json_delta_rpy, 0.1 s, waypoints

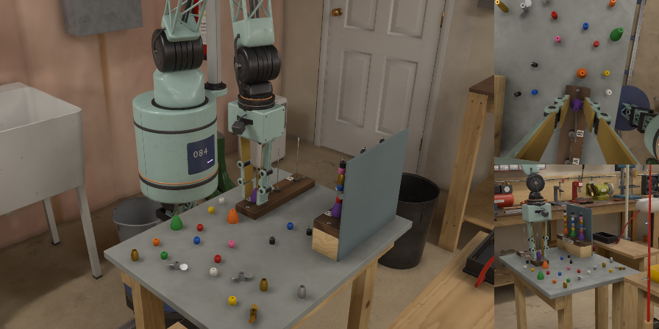R 560 -193 57, 0 0 -100, -100 0 0, 38. Camera 1332 -1043 682, -62 66 -43, 73 69 1

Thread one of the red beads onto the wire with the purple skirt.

{"arm": {"position": {"x": 0.1, "y": -0.1, "z": 24.0}, "rotation": {"roll": 0.1, "pitch": 0.3, "yaw": 0.6}}}
